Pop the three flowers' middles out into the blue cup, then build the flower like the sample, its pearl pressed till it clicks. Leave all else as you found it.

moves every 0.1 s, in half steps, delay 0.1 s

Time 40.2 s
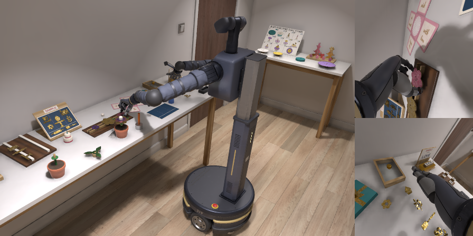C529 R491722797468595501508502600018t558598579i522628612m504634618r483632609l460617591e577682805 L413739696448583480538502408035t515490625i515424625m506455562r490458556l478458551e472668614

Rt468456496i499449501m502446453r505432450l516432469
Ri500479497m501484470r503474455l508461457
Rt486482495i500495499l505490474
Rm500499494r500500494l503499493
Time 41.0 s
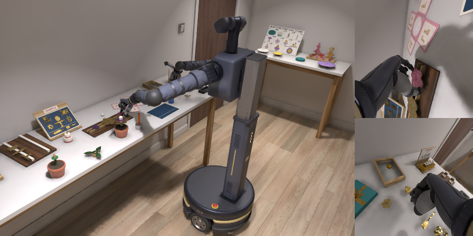C529 R492722796467594501509502600000t522544581i517550625m506544575r490540566l478539560e578683805 L413738696448583480538502408035t515490625i515424625m506455562r490457556l478458551e472667614

R543494444490518534500i500497499e540532498 L534424526516498470500
R549494435488520542500e544538492 L544414536522498460500
R549496431486522544500e542548484 L550410541524496456500
R545496434486522542500e536554474 L554416545524496454500
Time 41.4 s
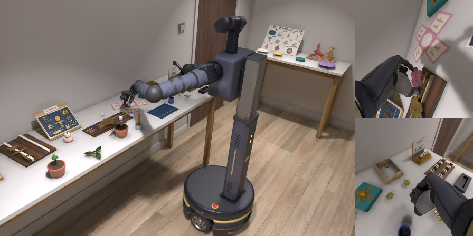C529 R499721785444583500520513597000t522544581i518546624m507544575r490540566l478539559e586690804 L421722702465593490540505409035t515490625i515424625m506455562r490457556l478458551e472660611

R541496440490518536500e534562462 L559426549527496452500
R528498456492514526500e528554460 L563438553527496452500
R518498472494510518500e520536470 L567452555527496452500
R508500488e510518486 L571466559527496452500
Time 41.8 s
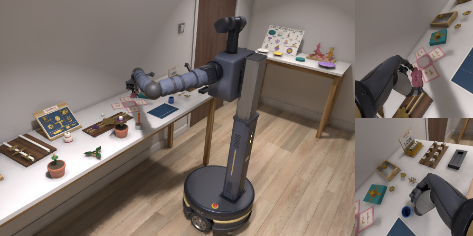C529 R507719772424565503528528592000t521544581i518545623m507544575r490540566l478539559e594702797 L435706713499600509545508411035t515490625i515424625m506455562r490457556l478458551e471656612

L577476563527496452500
L581486567524496454500
R500500500 L581492567524496454500
L579504563526496454500
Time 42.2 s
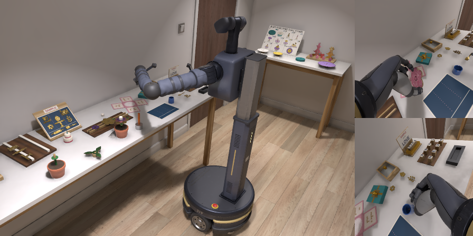C529 R508719771422562504528530591000t521544581i518545623m507544575r490540566l478539559e595705795 L453700728533590528551508414035t515490625i515424625m506455562r490457556l478458551e469659616

L577516561526496454500e498536524
L575528561526496454500
L571540559526496454500
L569554557527494452500
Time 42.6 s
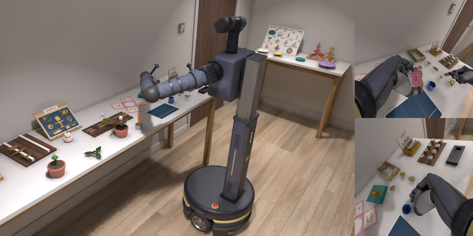C529 R508719771422562504528530591000t521544581i518545623m507544575r490540566l478539559e595705795 L471702743560566545556506417035t515490625i515424625m506455562r490457556l478458551e469667622

L567562553526494454500
L562566547524496458500
L554566541520496464500
L540552530516496474500
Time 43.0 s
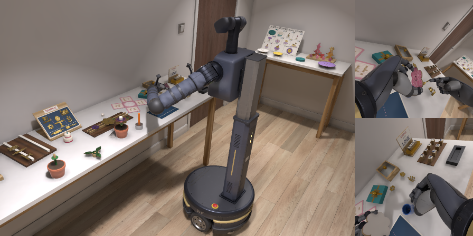C529 R508719771422563504528530591000t521544581i518545623m507544575r490540566l478539559e595705795 L486713755575532557560502420035t515490625i515424625m506455562r490457556l478458551e477691630

L526532518510498482500
L512516508
hold
L500500500500500500500
